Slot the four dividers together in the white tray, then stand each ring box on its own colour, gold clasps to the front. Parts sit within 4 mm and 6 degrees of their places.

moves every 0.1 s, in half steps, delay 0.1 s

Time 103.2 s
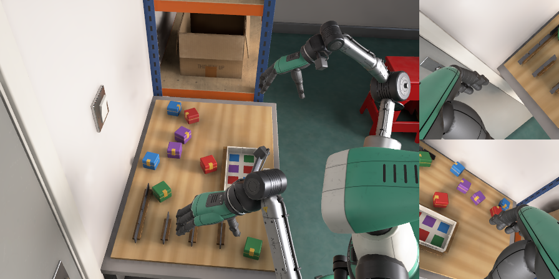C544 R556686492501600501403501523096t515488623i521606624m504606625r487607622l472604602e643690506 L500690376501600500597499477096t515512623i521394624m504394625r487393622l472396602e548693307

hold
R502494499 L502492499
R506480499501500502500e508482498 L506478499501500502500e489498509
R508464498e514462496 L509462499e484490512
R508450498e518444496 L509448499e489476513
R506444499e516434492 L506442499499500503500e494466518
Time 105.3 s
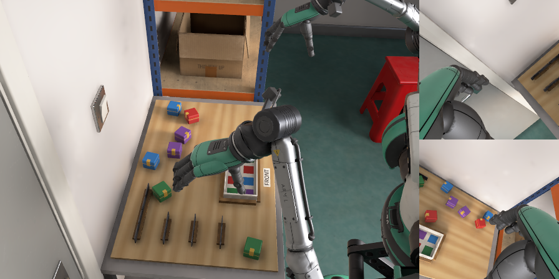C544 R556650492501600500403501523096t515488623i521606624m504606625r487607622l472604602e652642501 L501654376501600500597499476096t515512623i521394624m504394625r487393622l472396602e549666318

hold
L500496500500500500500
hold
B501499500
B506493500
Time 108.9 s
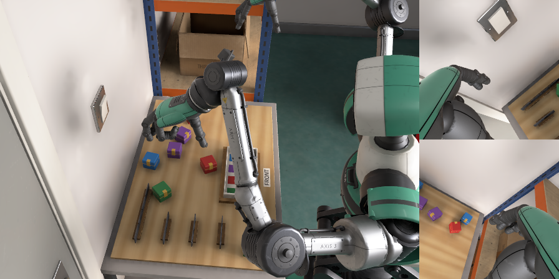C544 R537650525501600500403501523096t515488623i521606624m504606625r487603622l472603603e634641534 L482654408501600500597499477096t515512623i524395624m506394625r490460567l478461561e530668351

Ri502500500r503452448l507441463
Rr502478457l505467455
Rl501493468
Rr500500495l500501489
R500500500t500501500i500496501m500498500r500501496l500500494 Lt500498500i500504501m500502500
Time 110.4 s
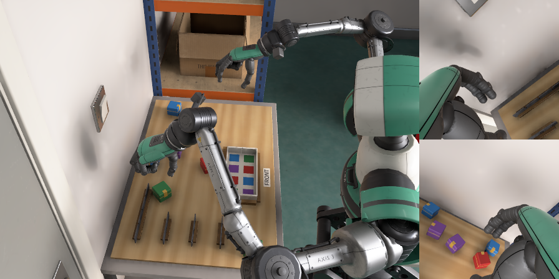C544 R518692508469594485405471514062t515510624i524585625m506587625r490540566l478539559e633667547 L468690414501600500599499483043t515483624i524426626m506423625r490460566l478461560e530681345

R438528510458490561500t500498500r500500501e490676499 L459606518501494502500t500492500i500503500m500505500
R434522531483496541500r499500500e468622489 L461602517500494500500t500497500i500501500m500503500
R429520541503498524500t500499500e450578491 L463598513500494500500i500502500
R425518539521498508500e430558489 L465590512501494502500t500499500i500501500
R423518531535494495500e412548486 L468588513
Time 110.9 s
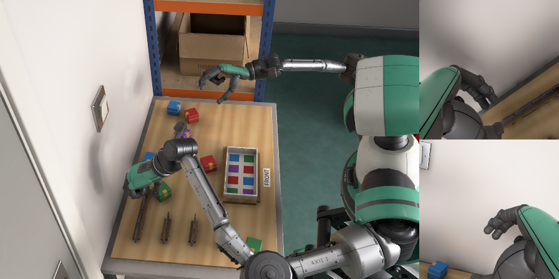C544 R501699508436564458425437518059t515510624i524584625m506584625r490540566l478539559e629704549 L458717418501600500599499489026t515474625i524433626m506433625r490460566l478461560e529692348

R420516526543492486500e394536480 L470580512501496502500
R408526538553488468500e358532460 L475572508
R400538552558486448500e323518437 L483558506500498500500e500528516
R409562565543500436500e337486433 L490534504
R426590585523524434500 L498516501500498500500
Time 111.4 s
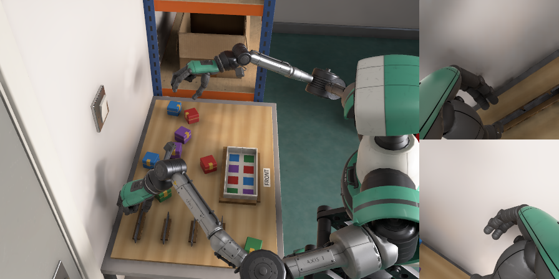C544 R479706519454587483414451487060t515510624i524584625m506584625r490540566l478539559e596713540 L451737421500600500600500492024t515473625i524434626m506433625r490460566l478461560e529700352

R449606604508546441500
R469614606501558452500
R487596586502554468500
R498566558503540482500
R503532531504522491500
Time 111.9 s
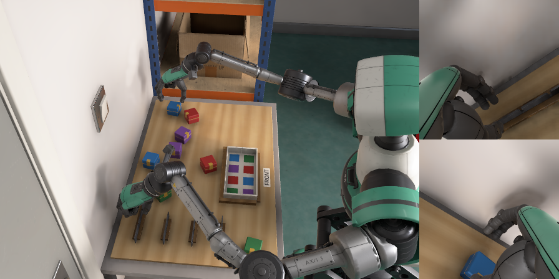C544 R466731542496600499401496516060t515510624i524584625m506584625r490540566l478539559e573704527 L450739421500600500600500492024t515473625i524434626m506433625r490460566l478461560e529701353

R504514514
hold
hold
L500500500
hold
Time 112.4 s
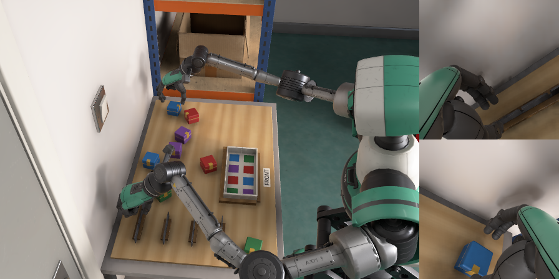C544 R466735546500600501403500525060t515510624i524584625m506584625r490540566l478539559e571704525 L450739421500600500600500492024t515473625i524434626m506433625r490460566l478461560e529701353

L501504502t500495500i500505500m500505500
L501514506i500506500
L502528511t500495500i500506500m500505500
L500546507t500495500i500506500m500505500
L499550503t500495500i500506500m500505500
L500530500t500495500i500507500m500505500
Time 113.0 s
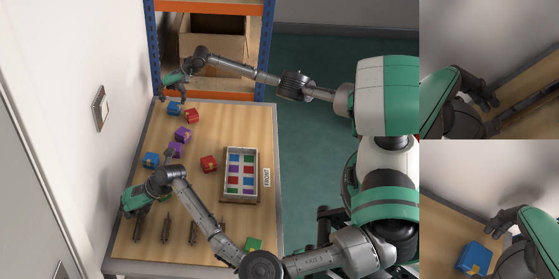C544 R467735546500600500403500526060t515510624i524584625m506584625r490540566l478539559e571704525 L451744422500600500600500492012t515467625i524441626m506439626r490460566l478461560e529703354

Lt500495500i500507500m500505500
Lt500495500i500502500m500505500
Li499500499m500505500
Lt500495498i499505498m500501499r500500499l501500499
Lt500492496i498507497m500502497r500500497l501500497
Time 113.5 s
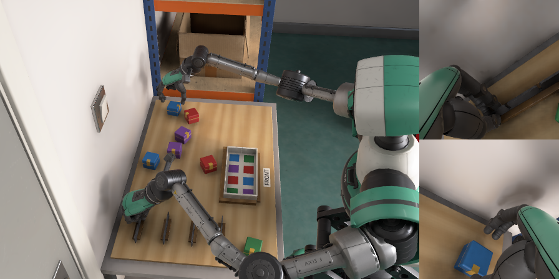C544 R467735546500600500403500526060t515510624i524584625m506584625r490540566l478539559e571704526 L451748422500600500600500492001t515462625i524446626m506446626r490460566l478461560e529705354

Lt501488495i498509497m500504496
Li498507498m500504498r500500497l501500497
Lm500503499r500500497l501500497
L502492499r500500497
L502474499r500500497l500500498
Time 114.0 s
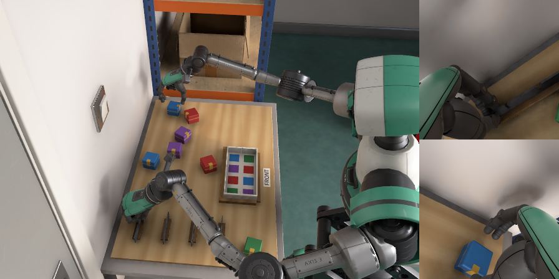C544 R467735546500600500403500526060t515510624i524584625m506584625r490540566l478539559e571704525 L450748422500600500600500492000t515461624i524448626m506447625r490460562l479461556e529705354

L502454499r500500497l500500498
L503442501
L509446504r500499498l500499498
L522460512
L548476525e501490490
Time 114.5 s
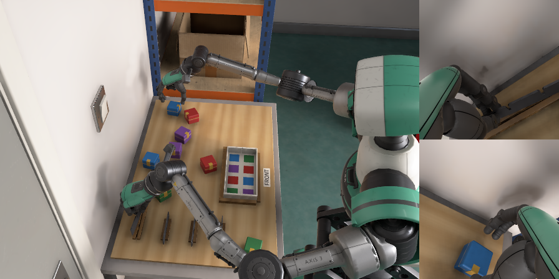C544 R467735546500600500403500526060t515510624i524584625m506584625r490540566l478539559e571704525 L451738423500600500600500492000t515461624i524448626m506446625r490460559l479461553e528701354

L584486542501500502500r500499499l500499499
L616488556500500504500
L633492564
L636496569499502503500r499499499l500499499
L636500569e494508536
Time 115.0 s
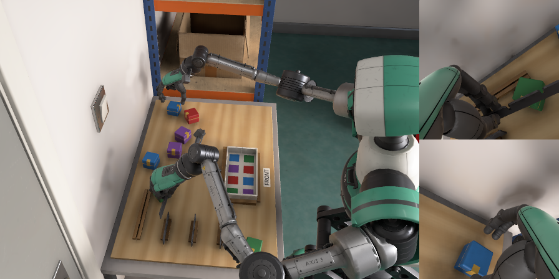C544 R467735546500600500403500526060t515510624i524584625m506584625r490540566l478539559e571704525 L473733434497600500600503493000t515461624i524448626m506446625r491459557l478459552e529702353

L636502569499500503500e493506549
L638504568r500498499e494510562
L636506569499500503500e498514577
L632508567e496496582
L616516560501500502500e495470576
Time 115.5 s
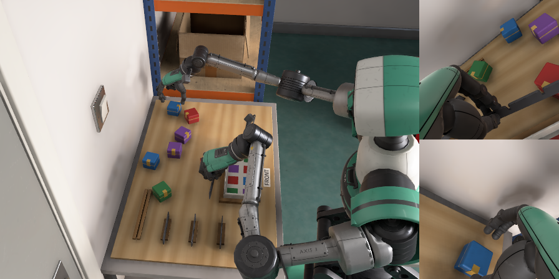C544 R467735546500600500403500526060t515510624i524584625m506584625r490540566l478539559e571704526 L508734452494600500600506492000t515461624i524448626m506446625r490457556l478458551e527705366

L583528540e496460554
L549532522e497466530
L521522508499500498500
hold
hold
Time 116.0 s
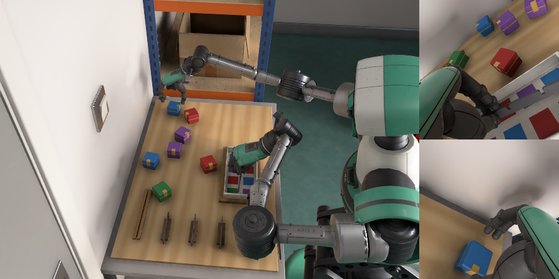C544 R467735546500600500403500526060t515510624i524584625m506584625r490540566l478539559e571704525 L526739461493600501599507492000t515461624i524448626m506446625r490457556l478458551e527698379

hold
L500494500e499490498
L502492499e497482499
hold
L502498499
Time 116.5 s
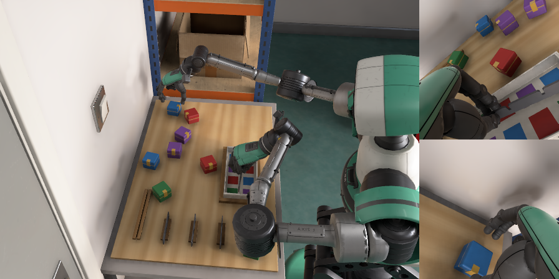C544 R467735546500600500403500526060t515510624i524584625m506584625r490540566l478539559e572704525 L526739462493600501599507492000t515461624i524448626m506446625r490457556l478458551e526696379

hold
hold
L500496500t503489496e499490498
L502492499e497482499
hold
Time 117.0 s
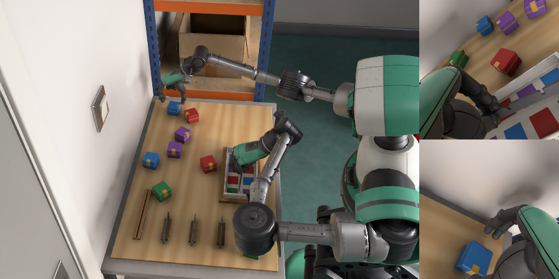C544 R467735546500600500403500526060t515510624i524584625m506584625r490540566l478539559e571704525 L527738461493600501599507492000t515461624i524448626m506446625r490457556l478458551e526695379

hold
hold
hold
L501500497508492505500e499488498
L501504497513486511500e500480500
L501508497511488507500
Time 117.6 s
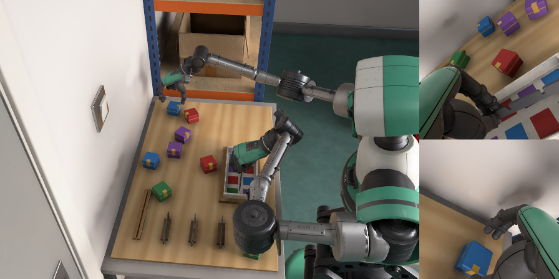C544 R467735546500600500403500526060t515510624i524584625m506584625r490540566l478539559e571704526 L527738461492600502600508494000t516461624i524448626m506446625r490457556l478458551e526693378

L502512499
L502510499
L500504500
hold
hold
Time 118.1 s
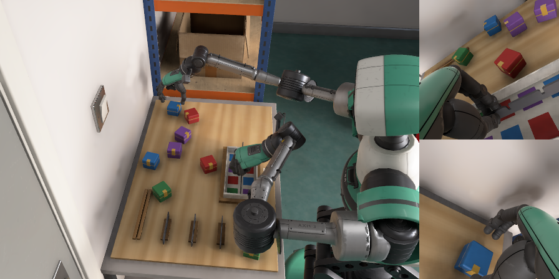C544 R466735546500600500403500526060t515510624i524584625m506584625r490540566l478539559e571704525 L527740461489599507599511500000t516461624i524448626m506446625r490457556l478458551e526692378

L500502500
hold
L500506500
L500508500
hold
hold
